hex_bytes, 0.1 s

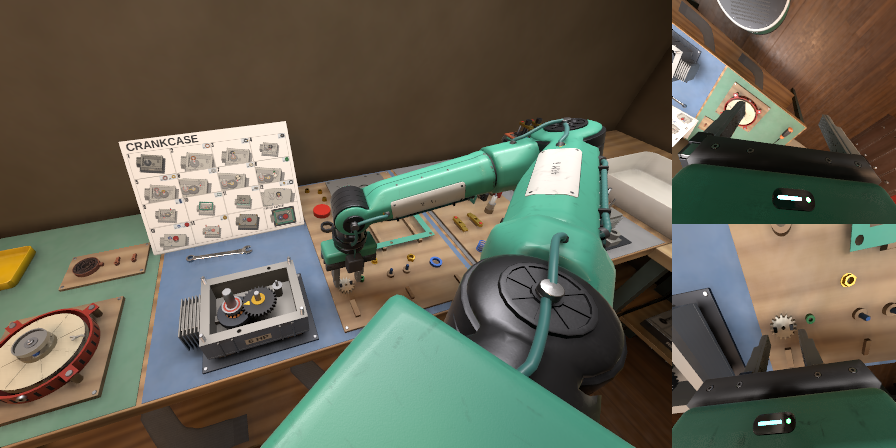R 27 557 420, 0 100 0, 95 0 30, 42. L -518 170 -49, 0 100 0, -66 0 -75, 110. Base. Head -49 42. Camera 599, 0 68 74, 100 0 0

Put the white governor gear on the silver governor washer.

8178018448008008009F2800800800800800800000800800800800800
